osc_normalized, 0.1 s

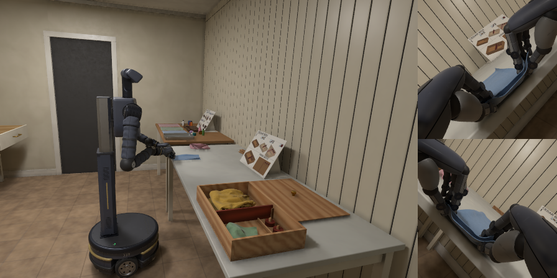R 386 25 25, 57 24 -79, 72 31 62, 0, tips 16 39 125, 22 52 126, 4 50 126, -12 47 122, -28 49 109. L 393 123 22, 52 -33 -79, -67 42 -61, 0, tips 16 -39 126, 22 -53 127, 5 -52 126, -13 -47 121, -28 -49 110. Base. Camera -46 -1911 605, 35 91 -21, 93 -35 4

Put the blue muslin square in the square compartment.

[0.003, 0.000, 0.022, 0.000, 0.000, 0.000, 1.00, 0.000, 0.000, 0.000, 0.000, 0.000, 0.000, 0.000, 0.000, 0.000, 0.000, 0.000, 0.000, 0.000, 0.000, 0.000, 0.003, 0.001, 0.020, 0.000, 0.000, 0.000, 1.00, 0.000, 0.000, 0.000, 0.000, 0.000, 0.000, 0.000, 0.000, 0.000, 0.000, 0.000, 0.000, 0.000, 0.000, 0.000, 0.000, 0.000, 0.000]
